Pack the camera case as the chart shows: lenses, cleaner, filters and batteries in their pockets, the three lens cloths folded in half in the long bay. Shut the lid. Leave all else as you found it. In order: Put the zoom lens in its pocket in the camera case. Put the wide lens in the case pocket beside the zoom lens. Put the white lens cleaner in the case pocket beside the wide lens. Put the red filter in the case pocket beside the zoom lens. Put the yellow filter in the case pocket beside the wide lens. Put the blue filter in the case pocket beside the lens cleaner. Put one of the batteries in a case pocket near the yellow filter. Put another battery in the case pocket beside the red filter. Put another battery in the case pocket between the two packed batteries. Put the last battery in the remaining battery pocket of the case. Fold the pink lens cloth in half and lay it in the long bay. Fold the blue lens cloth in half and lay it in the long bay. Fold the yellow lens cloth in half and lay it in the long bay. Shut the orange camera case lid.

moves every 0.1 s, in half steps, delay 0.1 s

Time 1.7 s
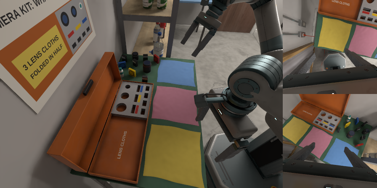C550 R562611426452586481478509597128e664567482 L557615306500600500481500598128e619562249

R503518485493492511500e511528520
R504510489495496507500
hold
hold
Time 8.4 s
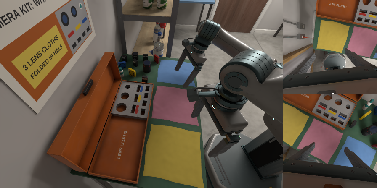C550 R553638403473596495485500599128e603608476 L551614310500600500485500599128e610562252

B552498450
B554498446
R506496498 B554498447
L506496498 B552498450
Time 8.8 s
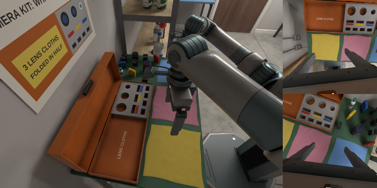C550 R541639421473596499499500600128e603608486 L526615330500600500499500600128e577562263

B546498455
B538499462
B528500472
B516500483
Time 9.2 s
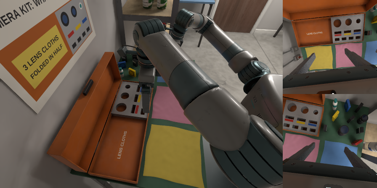C550 R534639439473596503512501599128e604608496 L506615351501600500512500599128e549562278

hold
hold
hold
hold
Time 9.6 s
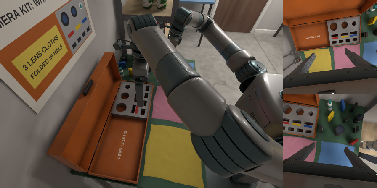C550 R533639443472596504515501599128e604608498 L504614356500600500515500599128e543561281

hold
hold
hold
hold
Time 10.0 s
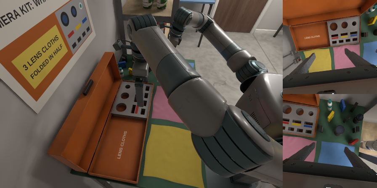C550 R533639443473596504515501599128e604608498 L503615356500600500515500599128e543562281

R495500504500500500460 L500500487
R485506510500500500460 L497502477
R468512523500500500469 L491504456
R452518533 L486506437
